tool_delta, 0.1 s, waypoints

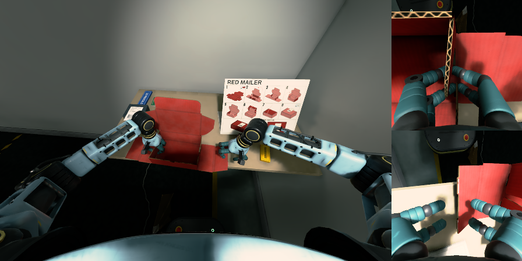R 159 578 295, -24 97 4, -96 -25 13, 37, tips 18 -25 110, 19 29 113, -19 28 113, -19 -26 110. L -205 606 348, 1 100 0, -99 1 17, 0, tips 18 -3 125, 19 -16 126, -19 -7 125, -19 8 125. Base. Head 0 52. Camera 618, 0 79 62, 100 0 0

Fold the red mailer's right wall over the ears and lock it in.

R498509529488500500493t500504499i500498497m500498497r500504499 L500498512499500501500t500489493i500506500m500506498r500493498 B500500500 E497500
